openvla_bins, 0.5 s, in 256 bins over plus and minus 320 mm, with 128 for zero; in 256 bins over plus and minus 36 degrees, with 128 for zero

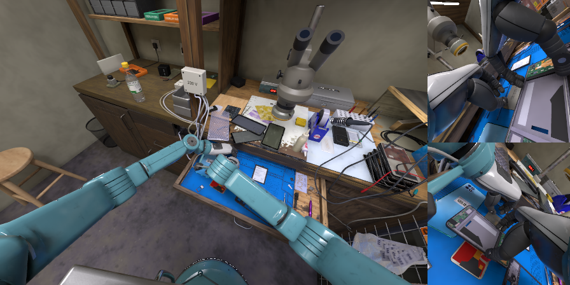R 62 141 615, -3 69 73, 53 -60 59, 57, tips 15 12 124, 21 83 126, 4 87 125. L 80 81 677, 43 54 73, -89 41 21, 11, tips 16 -34 124, 21 -60 125, 4 -60 125. Base. Camera 585, 0 -66 -75

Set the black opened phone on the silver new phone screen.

127 128 126 128 128 128 96 128 128 128 128 128 128 128 128 128 128 128 128 128 128 128 77 128 128 128 128 128 128 128 128 128 128 128 128
